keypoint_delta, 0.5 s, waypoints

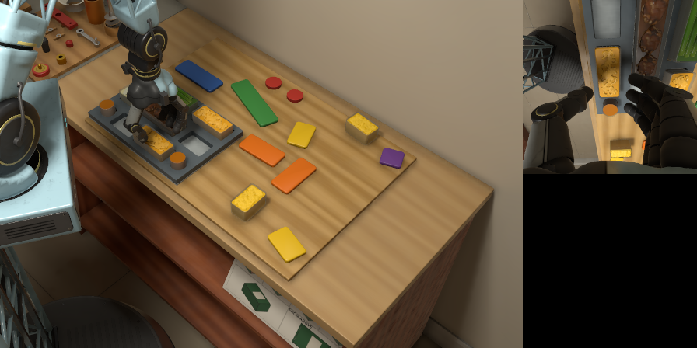R -245 1129 1141, 0 100 0, 74 0 67, 58, tips 0 -42 176, 30 39 178, 0 39 178, -30 39 178. Base. Camera 1243, 1 75 66, 100 -2 0

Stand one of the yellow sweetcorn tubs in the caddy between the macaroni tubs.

R603492422477499545525499454t500499500i500500500m500500500r500500500 B500500500
